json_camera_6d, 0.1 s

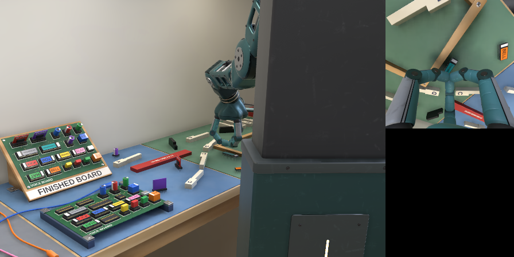R 113 56 1362, -2 96 28, -61 21 -76, 0, tips 0 -8 136, 7 4 136, -7 4 136. Base. Camera 469, 2 -96 -28
{"arm": {"position": [0.113, 0.056, 1.362], "rotation": [0.788, 0.192, -0.584, -0.615, 0.209, -0.761], "gripper": 0.000, "thumb": [0.000, -0.008, 0.136], "index": [0.007, 0.004, 0.136], "middle": [-0.007, 0.004, 0.136]}, "base": [0.000, 0.000, 0.000]}

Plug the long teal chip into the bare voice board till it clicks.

{"arm": {"position": [0.114, 0.072, 1.365], "rotation": [0.786, 0.193, -0.588, -0.618, 0.208, -0.758], "gripper": 0.000, "thumb": [0.000, -0.007, 0.135], "index": [0.005, 0.003, 0.134], "middle": [-0.005, 0.002, 0.134]}, "base": [0.000, 0.000, 0.000]}
